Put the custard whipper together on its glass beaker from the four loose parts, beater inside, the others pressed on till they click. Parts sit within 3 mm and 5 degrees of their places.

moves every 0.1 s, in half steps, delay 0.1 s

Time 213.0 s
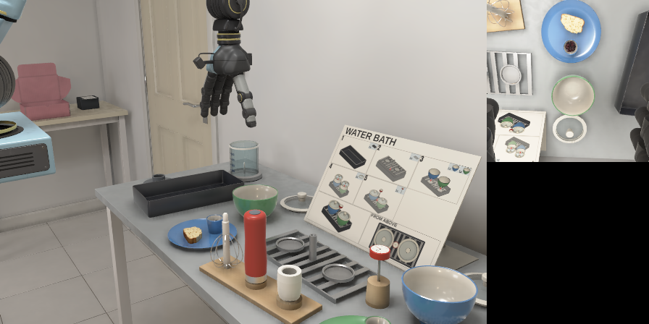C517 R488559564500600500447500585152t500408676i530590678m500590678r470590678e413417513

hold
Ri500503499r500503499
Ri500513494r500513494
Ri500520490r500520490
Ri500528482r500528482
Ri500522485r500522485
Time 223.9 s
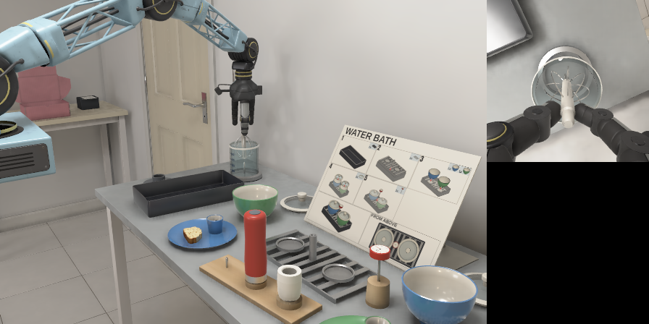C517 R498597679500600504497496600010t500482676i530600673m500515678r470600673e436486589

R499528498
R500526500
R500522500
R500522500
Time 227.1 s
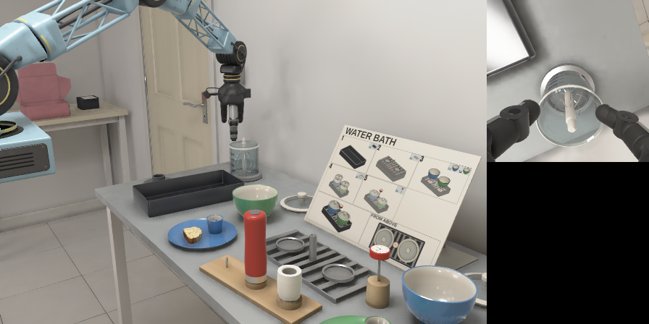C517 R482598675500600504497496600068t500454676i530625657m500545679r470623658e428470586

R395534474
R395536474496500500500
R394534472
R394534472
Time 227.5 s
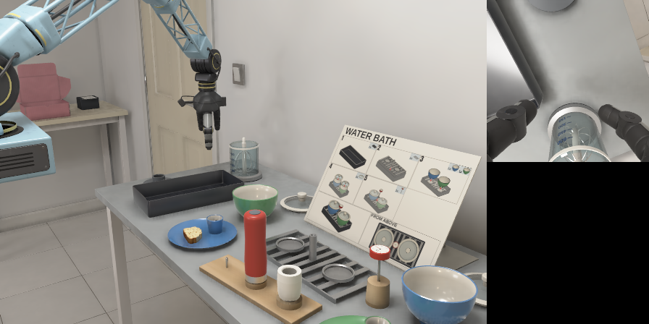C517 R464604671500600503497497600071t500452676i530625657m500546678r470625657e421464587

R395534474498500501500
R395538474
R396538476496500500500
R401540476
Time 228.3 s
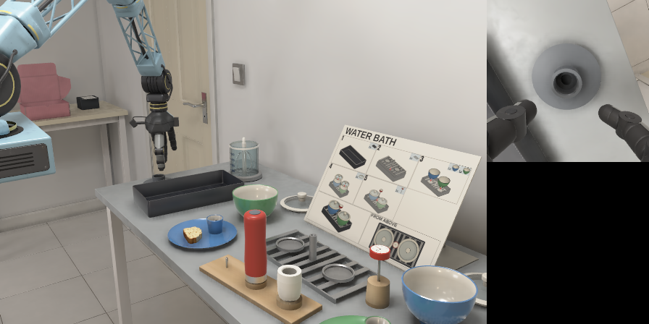C517 R423620662501600500497500600071t500452676i530625657m500546678r470625657e402459595

R492510497
hold
hold
hold
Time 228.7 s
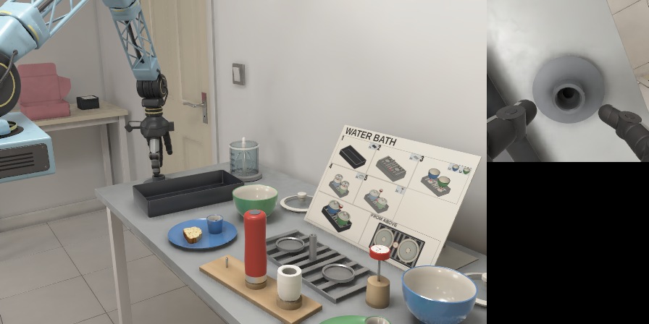C517 R421622661500600500497500600071t500452676i530625657m500546678r470625657e402459595

R500510500t500502500m500498500
R498524501t500505500m500495500
R499538503
R499544503t500505500m500495500
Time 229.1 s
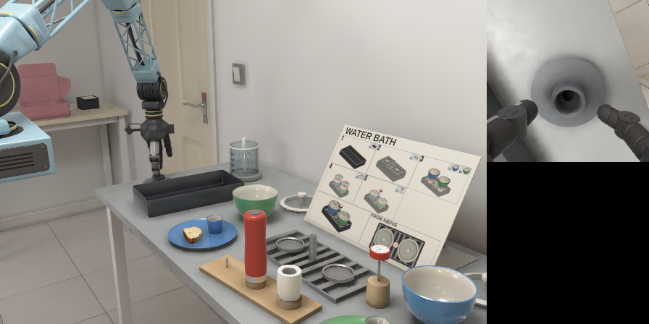C517 R421626662500600500497500600064t500455676i530625657m500543679r470625657e402462597

R500540500t500505500m500494500
R500528500t500505500m500494500
R502514499t500505500m500494500
Rt500505500m500494500
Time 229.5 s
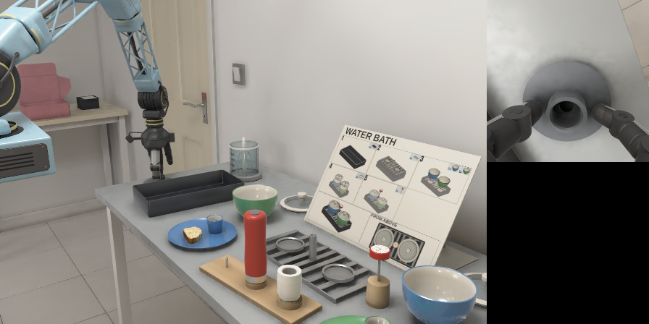C517 R421632662500600500497500600055t500459676i530625657m500537678r470625657e403466599

R501502497t500505500m500494500
Rt500505500m500494500
Rt500500499
Rm500494500
Rm500494500
Rm500493499
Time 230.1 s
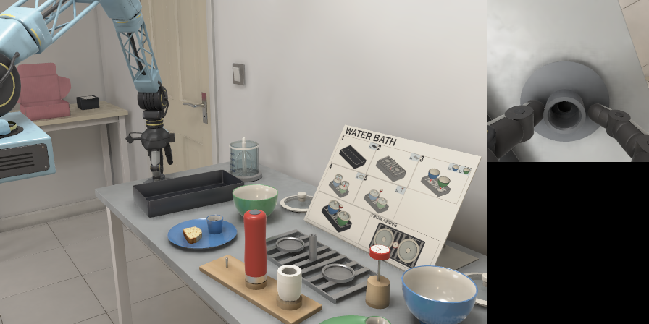C517 R421632662500600501497499600049t500461676i530625657m500534679r470625657e403466599

Rt500500501
Rm500493499
hold
Rm500495500
Rt500500499m500495500
Rm500495500
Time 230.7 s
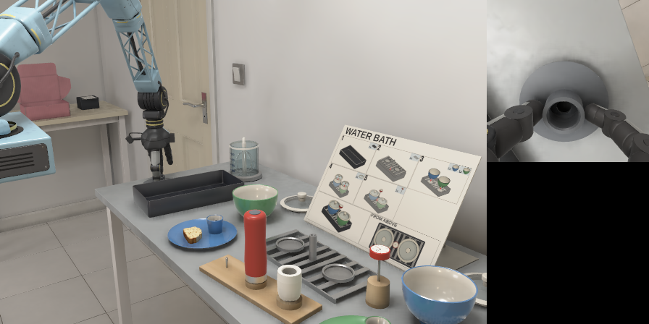C517 R421632662500600501497499600045t500460676i530625657m500528678r470625657e403467599

R501496497m500494500
R501484497m500494500
R507460501t500503499i500499501m500496498
R520434504t500512498i500495505m500486494r500495505
R538418505t500519496i500493506m500476490r500493506
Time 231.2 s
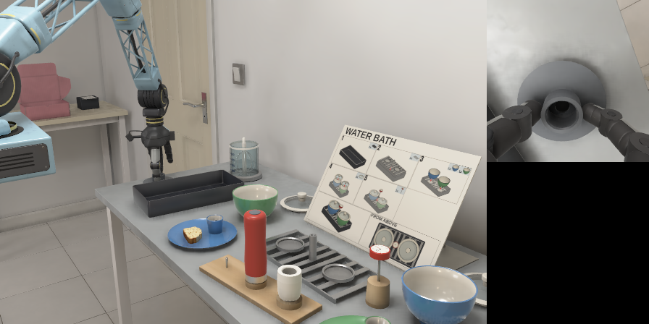C517 R421629662500600500497500600043t500459676i530625657m500525679r470625657e403464598

R563416509t500521495i500493506m500472489r500493506
R582422512t500521495i500492506m500472489r500492506
R594434513i500492506r500492506
R599442515i500492506r500492506
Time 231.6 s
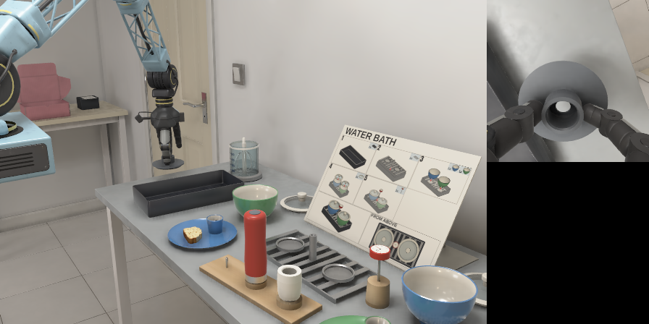C517 R435611664500600500497500600039t500462676i530616664m500525678r470616664e409456589

R602448516503500501500i500492505m500471488r500492505
R605452517i500492505r500492505
R606454516i500493504r500493504
R606456516i500493504r500492504
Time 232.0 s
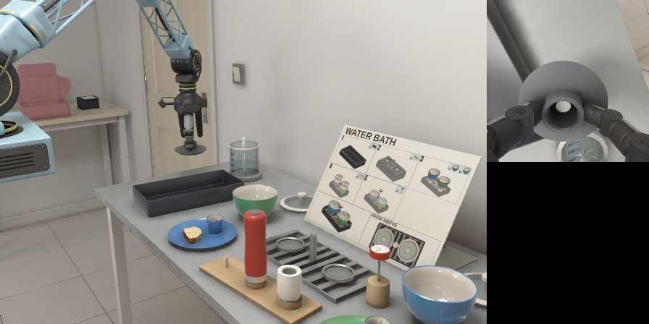C517 R453601666500600501496499600039t500462676i530607670m500525678r470607670e416457585

R605456517
R606456516i500495503r500494503
R606458516i500496502r500494503
R606468514502500499500
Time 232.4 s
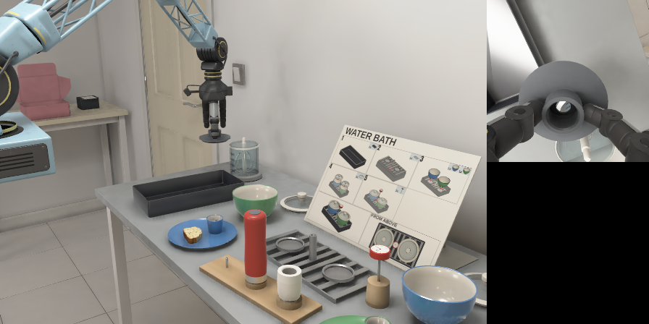C517 R475592669500600501496499600039t500462676i530600674m500525678r470599674e425463583

R599478515
R582494512
R551512508i500499500
R522520504
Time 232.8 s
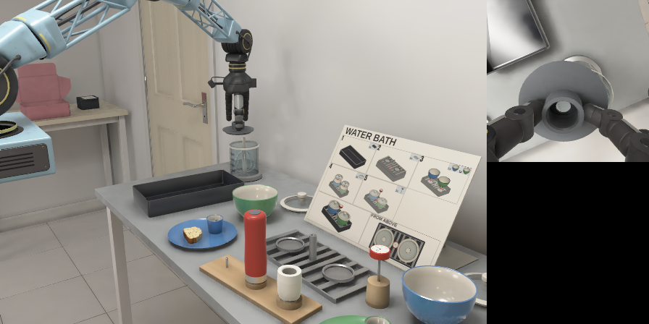C517 R496588672499600501496498600039t500462676i530597676m500525678r470595676e435476584

R505512502
Ri500498501
hold
hold
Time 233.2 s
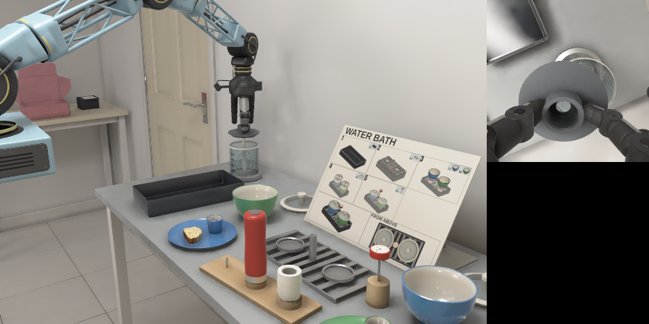C517 R498590672500600502496498600039t500462676i530596676m500525678r470595676e435477584

R499502512t500524493i500501499m500465485r500501499
R498504523499500498500t500537486i500502499m500449470r500502499
R496510533498500496500t500541483m500444464r500501499
R497516535t500542482i500500499m500444463
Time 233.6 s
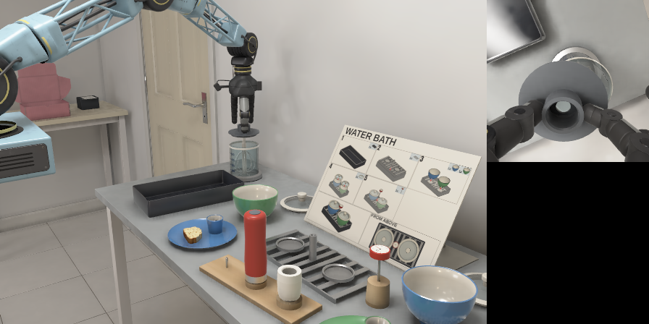C517 R498590675500600502496498600039t500462675i530595676m500524677r470595676e435479586

R500522527i500499500m500443463r500499500
R501526515
R500528504
R498528501502500499500
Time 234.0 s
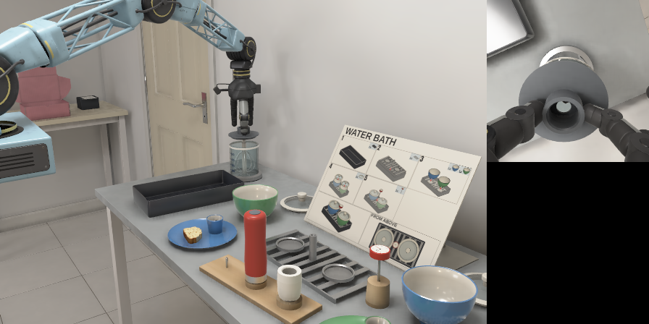C517 R498595680501600501497499600038t500463675i530595675m500524677r470595676e434487591

R500526500
R502522499
R502520499
R499520498
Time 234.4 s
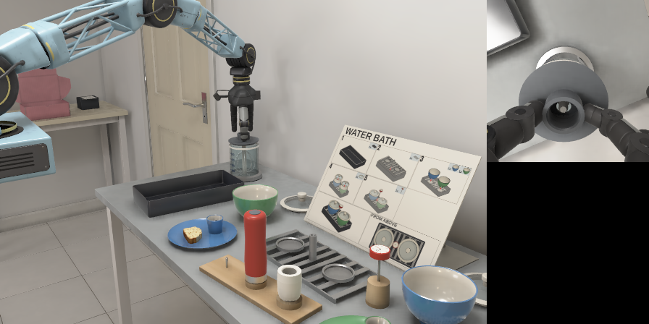C517 R498601680502600501497499600038t500463675i530595676m500524677r470595676e435490591

R500522500
R500524500
R500530500
R500536500
